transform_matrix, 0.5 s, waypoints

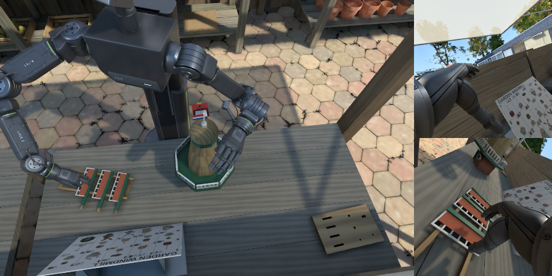R 463 -180 68, 0 6 -100, -11 99 6, 65, tips 13 1 105, 20 78 106, 5 78 105, -8 34 56, -18 33 50. L 382 372 432, 60 -45 -66, -76 -7 -64, 81, tips 13 24 95, 18 -103 96, 4 -104 97, -11 -104 94, -24 -101 75. Base. Camera 705 431 1123, -49 -12 -87, -26 97 1
right matrix: -0.994 -0.109 -0.002 0.463 -0.109 0.992 0.058 -0.180 -0.005 0.058 -0.998 0.068; gripper: 0.065; thumb: 0.013 0.001 0.105; index: 0.020 0.078 0.106; middle: 0.005 0.078 0.105; ring: -0.008 0.034 0.056; little: -0.018 0.033 0.050
left matrix: -0.243 -0.762 0.600 0.382 -0.890 -0.071 -0.450 0.372 0.386 -0.643 -0.661 0.432; gripper: 0.081; thumb: 0.013 0.024 0.095; index: 0.018 -0.103 0.096; middle: 0.004 -0.104 0.097; ring: -0.011 -0.104 0.094; little: -0.024 -0.101 0.075
base: 0.000 0.000 0.000

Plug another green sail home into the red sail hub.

right matrix: -0.994 -0.109 -0.005 0.464 -0.109 0.993 0.052 -0.180 -0.001 0.052 -0.999 0.021; index: 0.020 0.078 0.105; middle: 0.006 0.078 0.105; ring: -0.008 0.034 0.055
left matrix: -0.243 -0.762 0.600 0.382 -0.890 -0.071 -0.450 0.372 0.386 -0.643 -0.662 0.432; thumb: 0.012 0.026 0.094; middle: 0.004 -0.103 0.097; little: -0.024 -0.100 0.076
